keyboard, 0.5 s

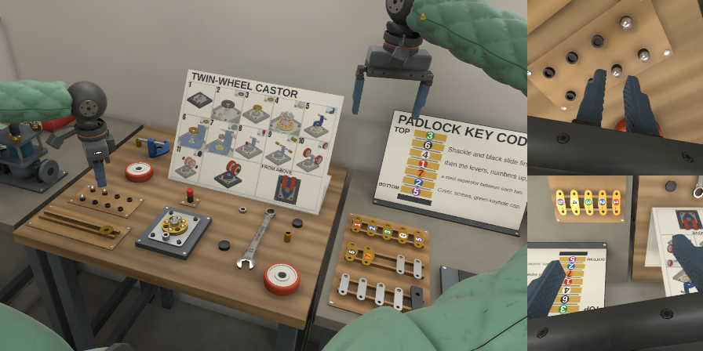R 267 346 775, 0 100 0, -100 0 8, 110. L -371 611 860, 0 100 -1, -46 1 89, 20. Base. Camera 665, 3 56 83, 100 -6 0

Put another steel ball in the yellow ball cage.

R> d1 f1 L> a2 f9 w1
